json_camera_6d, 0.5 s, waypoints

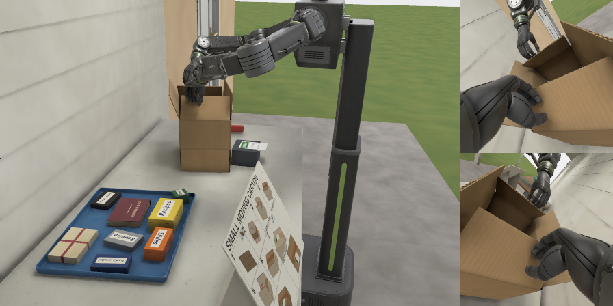R -154 -293 1813, -6 96 28, -30 25 -92, 21, tips 13 21 104, 17 54 105, 3 55 104, -11 58 102, -23 59 92. L -125 -201 1600, -7 86 50, 41 48 -77, 21, tips 13 -21 104, 17 -53 104, 3 -56 105, -10 -58 102, -23 -60 92. Base. Camera 746, 1 -92 -40
{"right": {"position": [-0.154, -0.293, 1.813], "rotation": [0.953, 0.135, -0.271, -0.297, 0.248, -0.922], "gripper": 0.021, "thumb": [0.013, 0.021, 0.104], "index": [0.017, 0.054, 0.105], "middle": [0.003, 0.055, 0.104], "ring": [-0.011, 0.058, 0.102], "little": [-0.023, 0.059, 0.092]}, "left": {"position": [-0.125, -0.201, 1.600], "rotation": [0.910, -0.153, 0.386, 0.410, 0.485, -0.773], "gripper": 0.021, "thumb": [0.013, -0.021, 0.104], "index": [0.017, -0.053, 0.104], "middle": [0.003, -0.056, 0.105], "ring": [-0.010, -0.058, 0.102], "little": [-0.023, -0.060, 0.092]}, "base": [0.000, 0.000, 0.000]}

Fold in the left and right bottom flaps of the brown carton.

{"right": {"position": [-0.151, -0.203, 1.801], "rotation": [0.955, 0.135, -0.263, -0.295, 0.481, -0.826], "gripper": 0.027, "thumb": [0.013, 0.022, 0.104], "index": [0.018, 0.060, 0.106], "middle": [0.003, 0.060, 0.106], "ring": [-0.011, 0.058, 0.102], "little": [-0.023, 0.059, 0.092]}, "left": {"position": [-0.130, -0.147, 1.673], "rotation": [0.910, -0.151, 0.386, 0.414, 0.254, -0.874], "gripper": 0.026, "thumb": [0.013, -0.021, 0.104], "index": [0.018, -0.062, 0.106], "middle": [0.003, -0.058, 0.105], "ring": [-0.010, -0.059, 0.102], "little": [-0.023, -0.061, 0.092]}, "base": [0.000, 0.000, 0.000]}
